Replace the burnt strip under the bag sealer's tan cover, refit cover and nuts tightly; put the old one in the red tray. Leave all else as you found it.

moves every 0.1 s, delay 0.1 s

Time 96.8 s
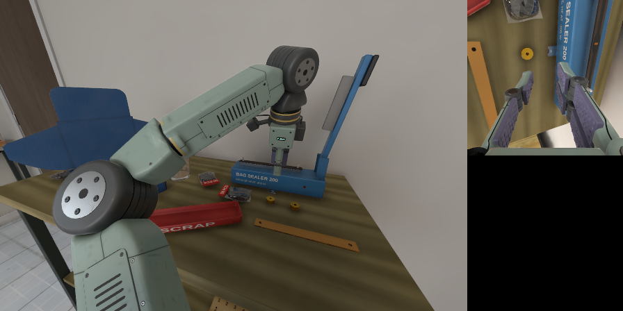C520 R532544354510593535532463587032e456535301

R502503555490500503500
R502508552487500504500
R502514547485500504500
R502519530487500504500
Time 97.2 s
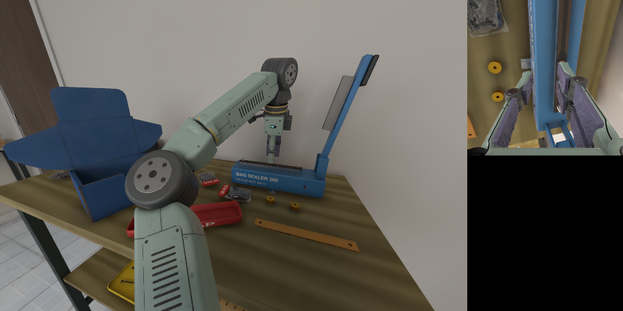C520 R533546379506598518533481592032e480536314

R501521514490500503500e525505511
R500520504493500503500e511502505
R500516502495500502500e505501502
R501509501
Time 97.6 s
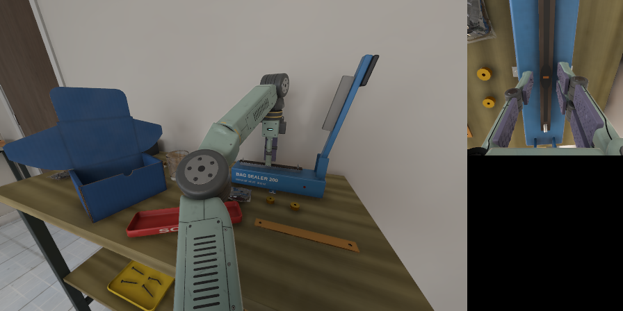C520 R534554384502600504534495594032e488537318

hold
hold
R500500500500500500479
hold
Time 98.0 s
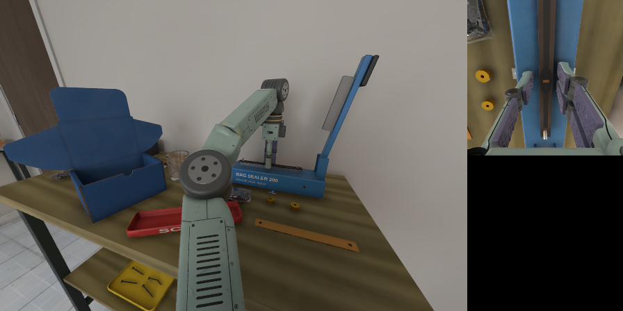C520 R534555384501600503534497594032e488537318

hold
hold
hold
hold
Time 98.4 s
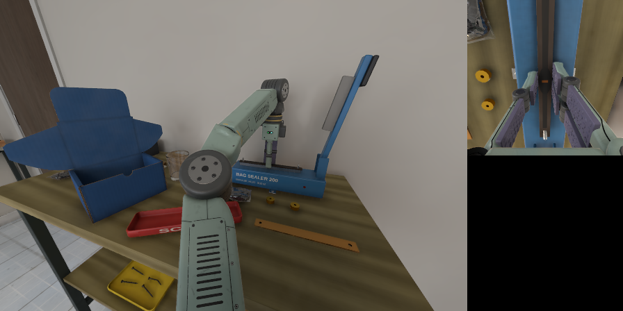C520 R534555384501600503534497594018e488538318

hold
R500500500500500500504
hold
hold
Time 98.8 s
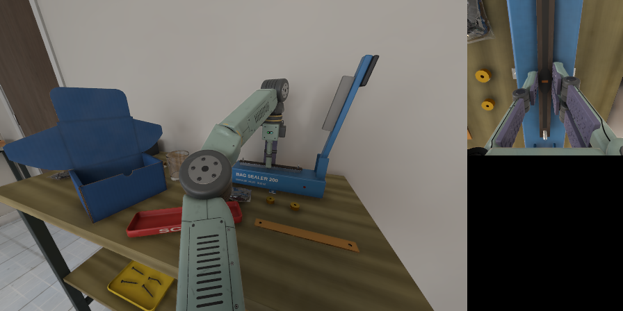C520 R534555384501600503534497594018e488538318

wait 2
R500495500502500500500
R500489499504500499500
R500485499505500498500
R499484499505500498500e496498497
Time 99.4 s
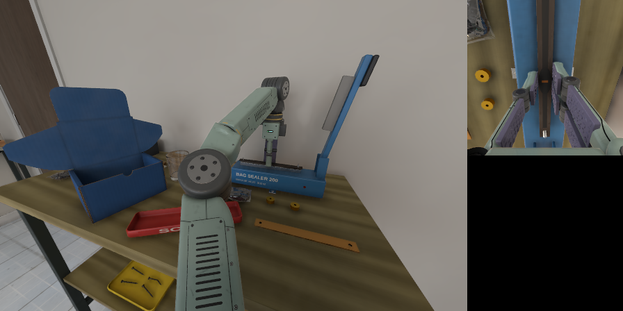C520 R534552384502600506534493594018e487536316

R499483500505500498500e497500499
R500483500506500498500e496499499
R500487499e497498498
hold
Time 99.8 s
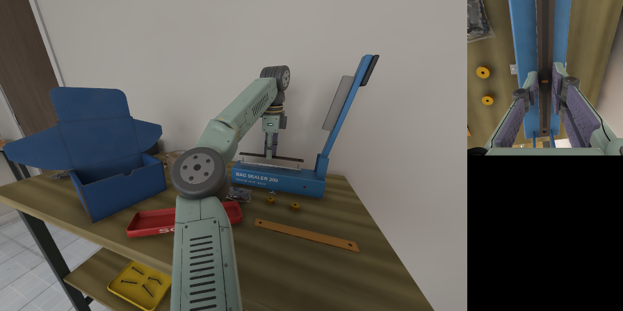C520 R534546384505599513534486593018e486535316

R500500500500500500500
hold
R500500500 B499501500
B497503500
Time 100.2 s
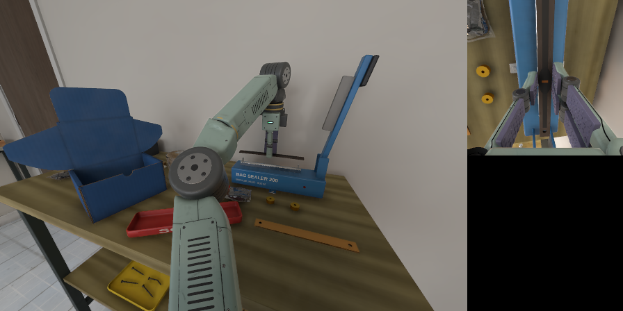C520 R534545384505599514534485593018e485535315

B494508499
B489514498
B484520497
B479526496
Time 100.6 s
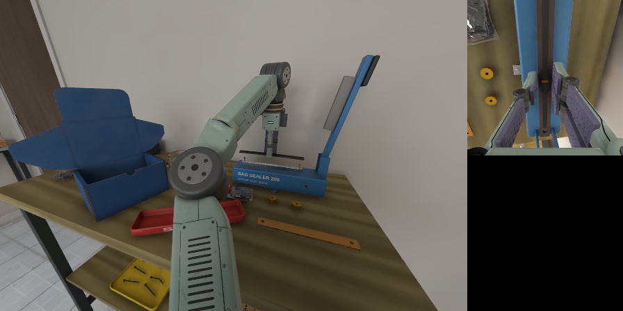C520 R534545384505599514534485593018e485535315

B475531495
B472534495
B469538494
B467541494
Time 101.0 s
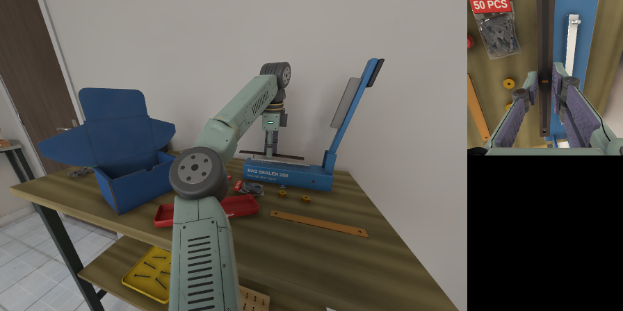C520 R534545384505599514534485593018e483535314

B465544493
B465544494
B465544493
B465544493
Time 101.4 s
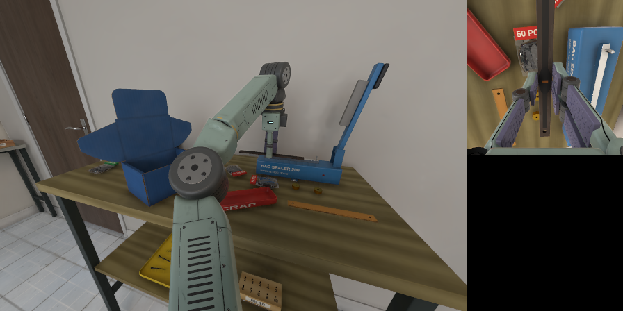C520 R534545384505599514534485593018e483535314

B466542494
B468540494
B470537495
B473534495
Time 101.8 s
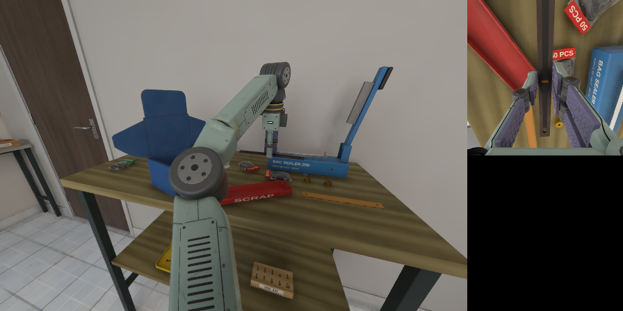C520 R534545384505599515533484593018e486535316

B476529496
B481524496
B485518497
B490513498
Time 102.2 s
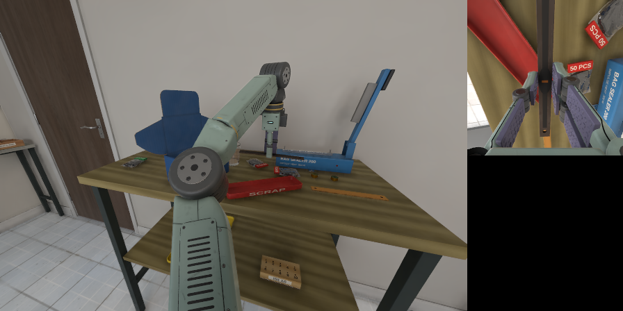C520 R534545384505599515534484593018e485535315

B494507499
hold
hold
hold
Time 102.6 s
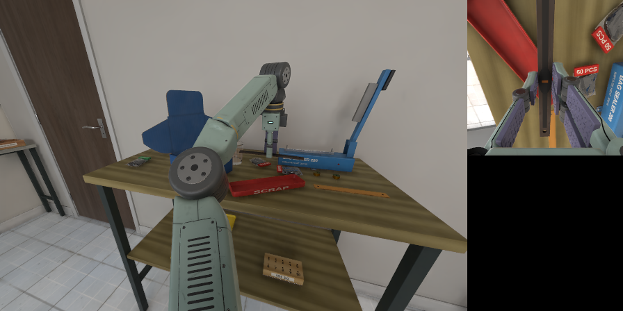C520 R534545384505599515534485593018e485535316

hold
hold
hold
R500501500500499500500
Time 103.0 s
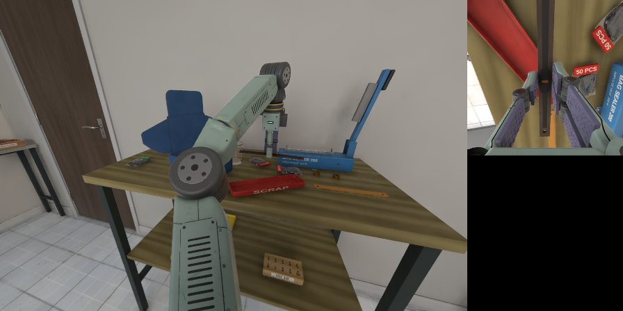C520 R534545384505599514534485593018e485535316

R499506498499494500500
R498511495497488500500
R497514494496484499500
R497515493496483499500
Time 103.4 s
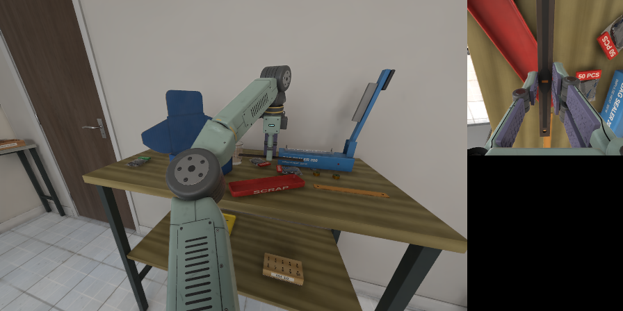C520 R533548383504599513523487596018e484536316

R498515493496483500500
R498515494495484500500
R498515494495484500500
R497515493495484500500
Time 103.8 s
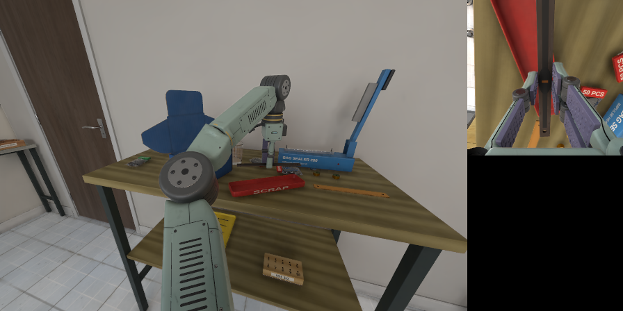C520 R532555380501600507496493600018e480538316

R498514493494484500500
R498513494494485501500
R499508497497491501500
hold
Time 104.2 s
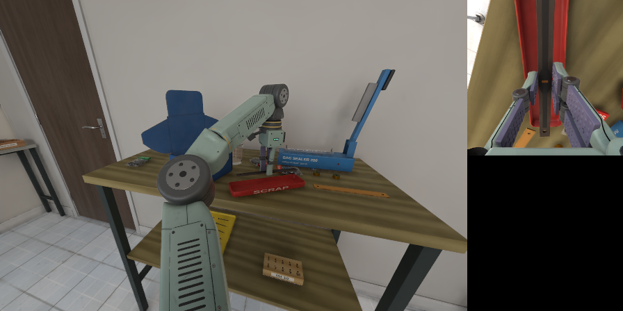C520 R531560377500600500478500597018e479540317

hold
hold
R500509500
R500517500
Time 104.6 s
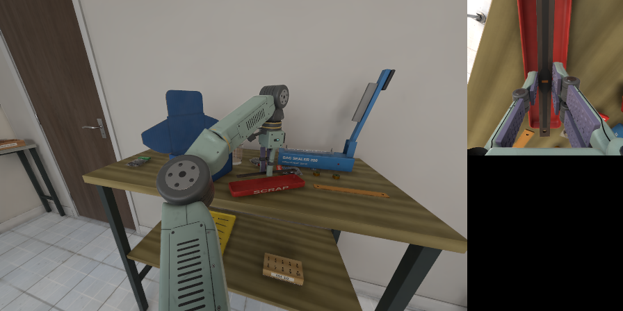C520 R531561377500600500477500597018e478540317

R500522500
R500521500
R500520500
R500519500499500500510
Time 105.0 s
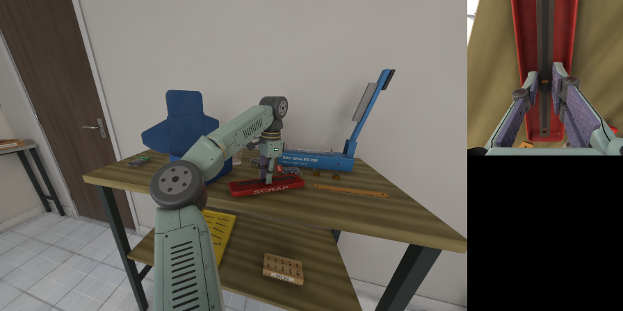C520 R531570377500600500477500597018e474544317

R500512500499500500507
hold
hold
hold
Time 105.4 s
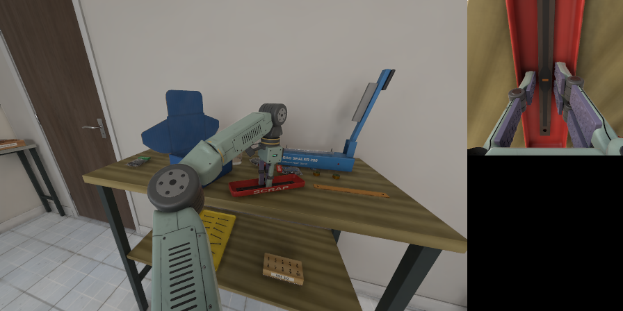C520 R531573377500600500477500597025e473545318

hold
R500491500
R499481499501500500510
R498473495
R496471488501500500500
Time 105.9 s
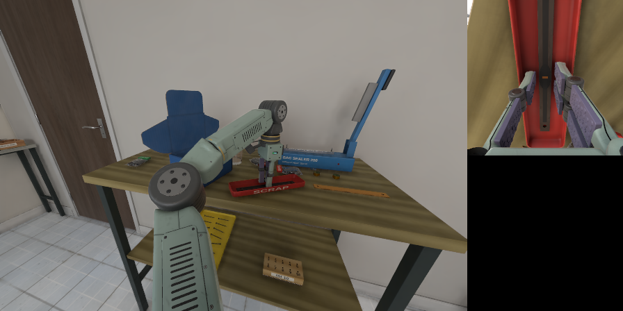C520 R531569377500600500477500597026e474544317

R493471475503501499500
R488473463506503499500e470488477
R484479453509504499500e458492471
R484487450510505499500
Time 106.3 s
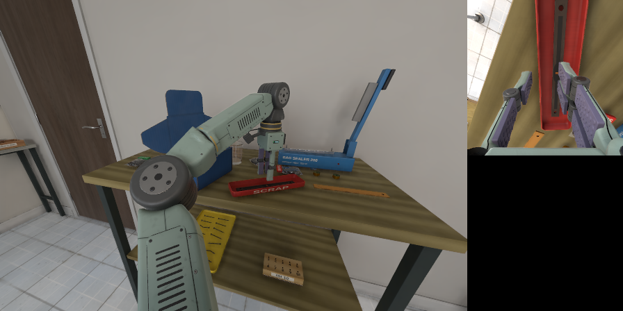C520 R527557366501600507479494598035e464537308

R484492448511505499500
R484494448511505499500
R483494446511505499500e461506466
R484494449511505499500e466510470
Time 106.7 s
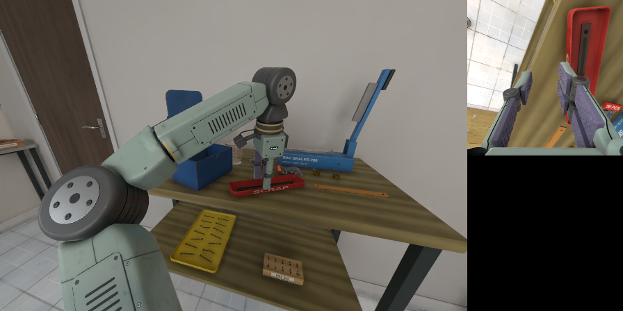C520 R521553345503597523486477596035e446537293

R486495457509504500500e473506470
R489496467507503500500e481506479
R494498481503502500500e490506492
R498500493
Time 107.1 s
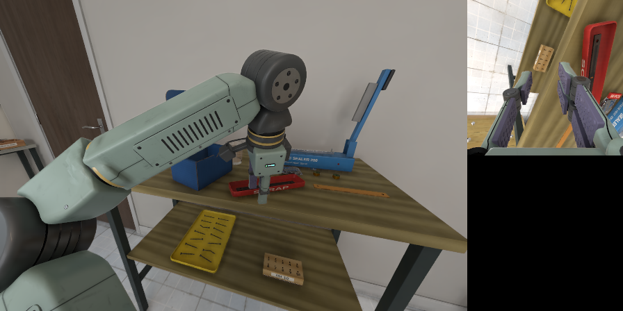C520 R516551329505593535490465593035e438539285

hold
hold
hold
Re501506509
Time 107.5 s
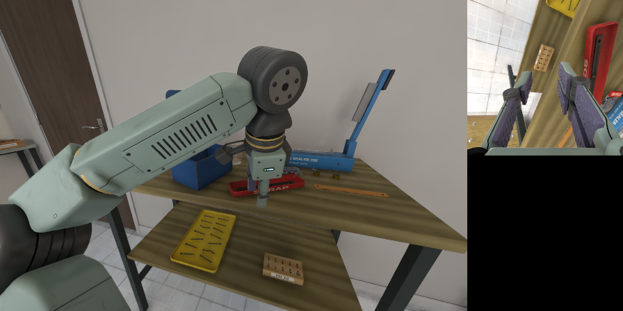C520 R515551328506593535491465593035e437540285

Re503510515
hold
hold
hold
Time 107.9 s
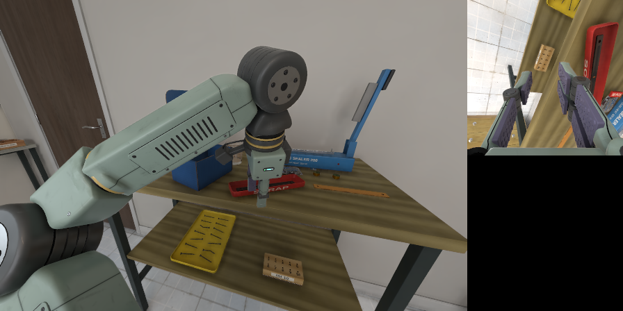C520 R515551328506593535491465593035e438543288

hold
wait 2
B500502500
B500504500
B501508499
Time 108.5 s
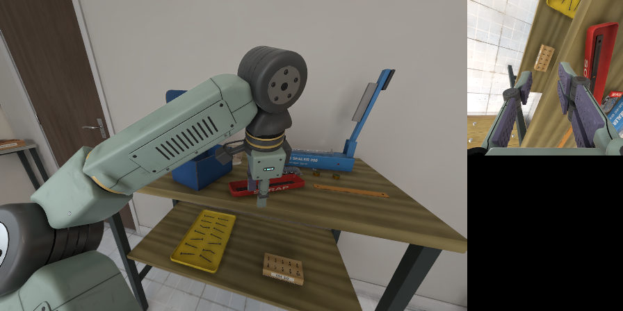C520 R515551328505593535491465593035e438543288

B501511499
B501514499
B501516499
B501518498
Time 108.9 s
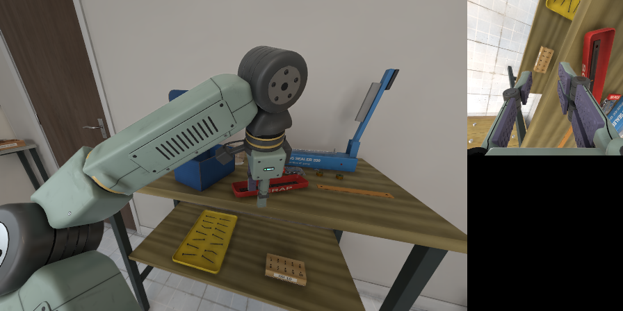C520 R515551328505593535491465593035e438543288

B501521498
B501524498
B501526498
B501529497
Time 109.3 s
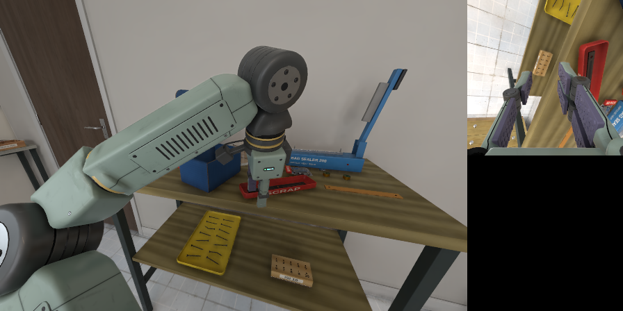C520 R515551328505593535491465593035e438543288

B502531497
B502533497
B502535498
B502537497
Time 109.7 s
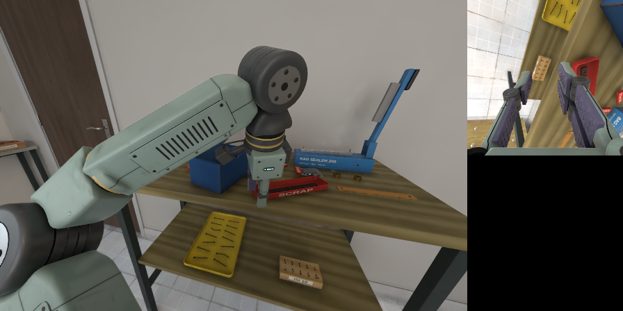C520 R515551328505593535491465593035e436543289

B502539497
B502541496
B502542496
B502543496
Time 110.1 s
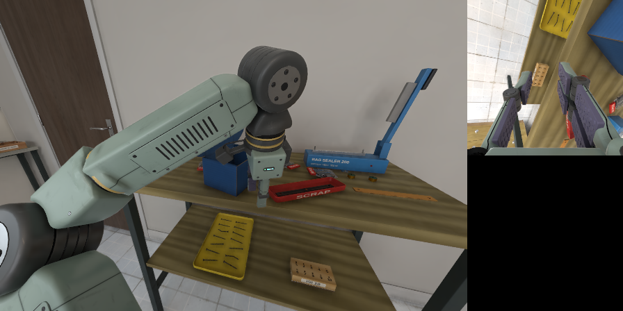C520 R515551328505593535491465593035e436543289

B503544497
B503546496
B503546496
B502547496
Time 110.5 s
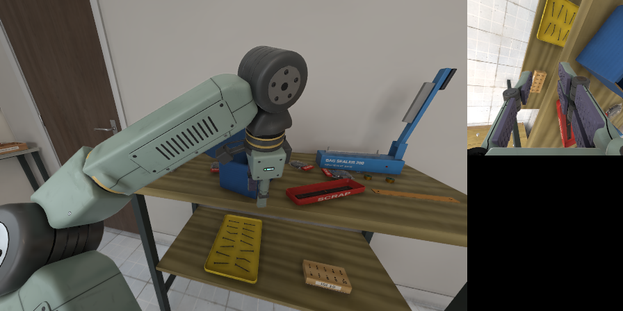C520 R515551328506593535491465593035e436543289

B502548496
B502549496
B503549496
B503549496
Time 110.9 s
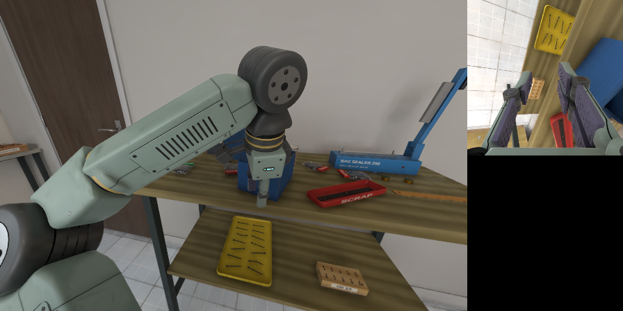C520 R515551328505593535491465593035e436543289

B503548496
B503549495
B503548496
B502546496
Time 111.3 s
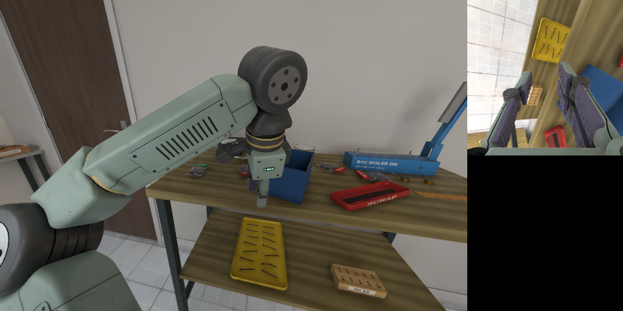C520 R515551328506593535491465593035e436543289

B502546496
B502546496
B503543497
B503542497
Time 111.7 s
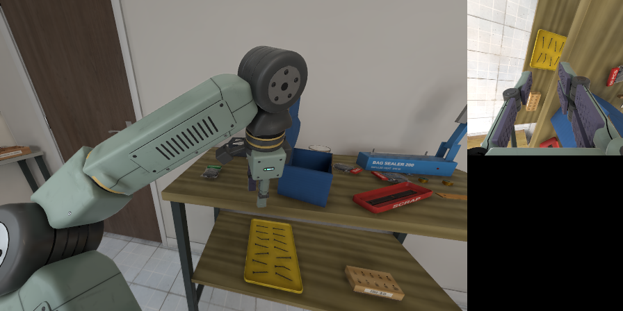C520 R515551328506593535491465593035e436543289

B502542496
B502540496
B502538497
B502537497
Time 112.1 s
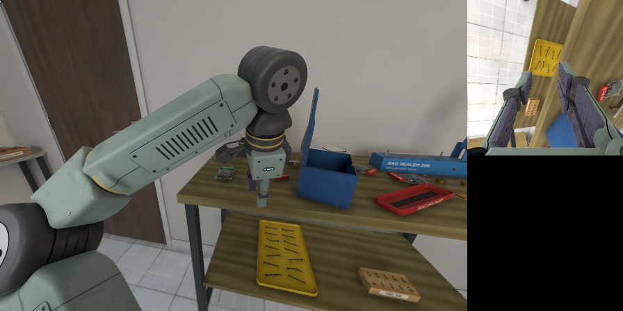C520 R515551328506593535491465593035e438543288

B502534497
B502532497
B502530497
B501528498
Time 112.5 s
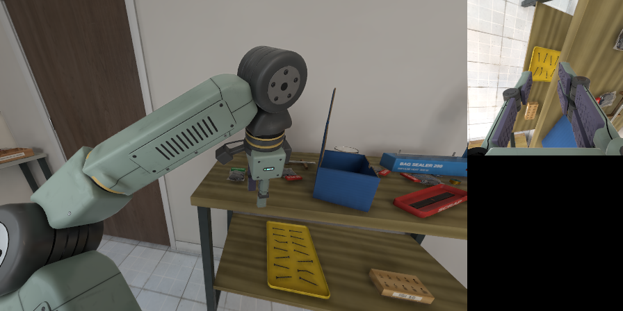C520 R515551328505593535491465593035e437543289

B501525498
B501523498
B501520498
B501517499
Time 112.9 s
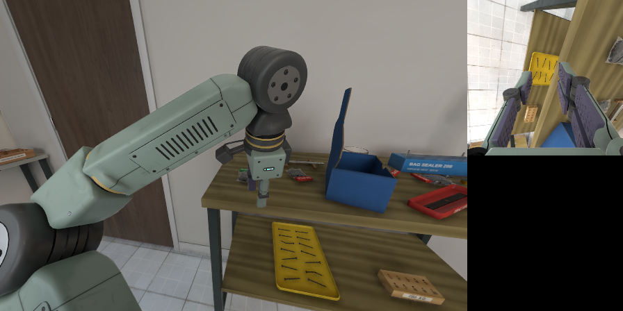C520 R515551328506593535491465593035e437543289

B501515499
B501512499
B500510499
B500506499
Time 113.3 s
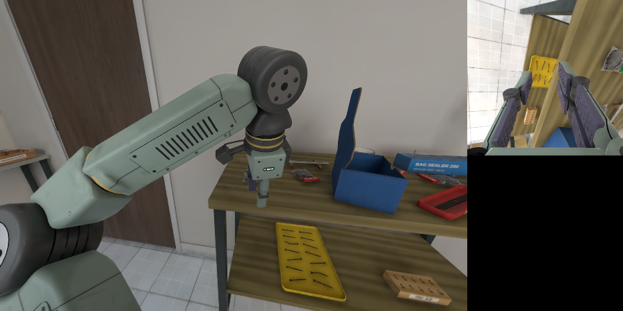C520 R515551328506593535491465593035e438543288

B500504500
hold
hold
hold
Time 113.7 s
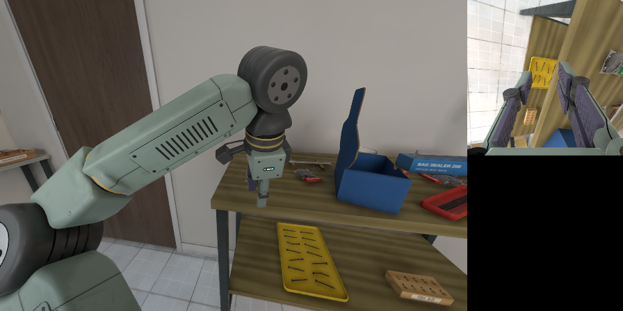C520 R515551328506593535491465593035e438543288

hold
B502499500
B510494500
B521487500
